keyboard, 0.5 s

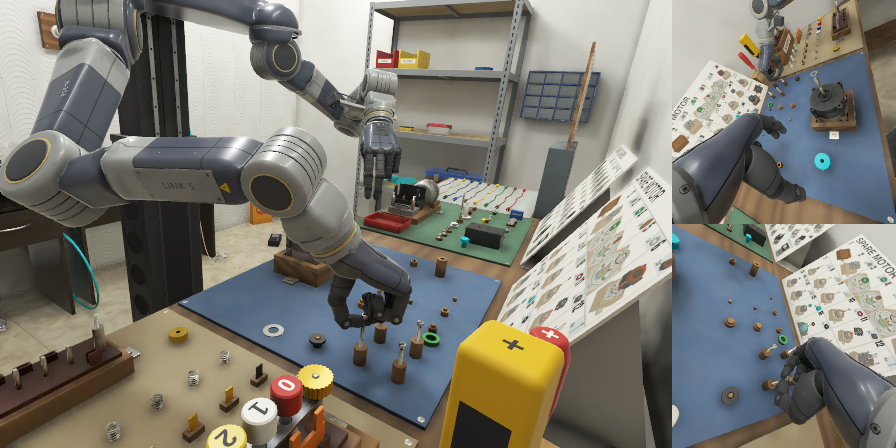R 55 279 423, 0 100 0, 92 0 38, 0, tips 17 37 106, 19 52 108, 7 43 69, -10 41 61, -21 40 55. L 84 179 802, 0 100 0, -4 0 100, 86, tips 15 4 124, 24 -97 125, 7 -97 125, -10 -40 66, -21 -39 59. Base. Camera 332, 2 32 95, 100 -6 0

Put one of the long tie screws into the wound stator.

R> a15 r53 w49 i1 l1 index 1 -1 -1
